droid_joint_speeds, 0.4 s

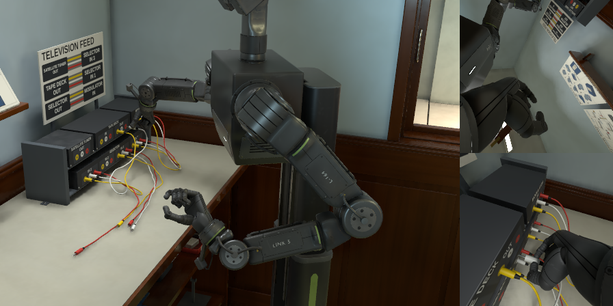R joints -27 60 37 65 48 -62 102, 295 -766 151, 57 4 -82, -50 -77 -39, 1, tips 14 28 91, 16 47 92, 6 37 55, -8 36 48, -18 34 44. L joints -49 10 1 126 -24 59 -43, 287 155 291, 91 3 41, 17 89 -43, 11, tips 14 -23 91, 14 -56 92, 6 -37 63, -8 -34 56, -18 -33 50. Torso joints 843. Base. Camera 421 1407 892, -21 -91 -36, -98 21 3

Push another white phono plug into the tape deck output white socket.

[0.08, 0.01, -0.08, -0.07, 0.00, 0.04, -0.02, 1.00, 0.002, -0.004, 0.001, 0.001, 0.004, 0.001, 0.000, 0.000, 0.000, 0.000, 0.000, 0.000, 0.000, 0.000, 0.000, 0.00, 0.00, 0.00, 0.00, 0.00, 0.00, 0.00, 0.87, 0.000, 0.000, 0.000, 0.000, 0.000, 0.000, 0.000, 0.000, 0.000, 0.000, 0.000, 0.000, 0.000, 0.000, 0.000, 0.000, 0.000, 0.000, 0.000]
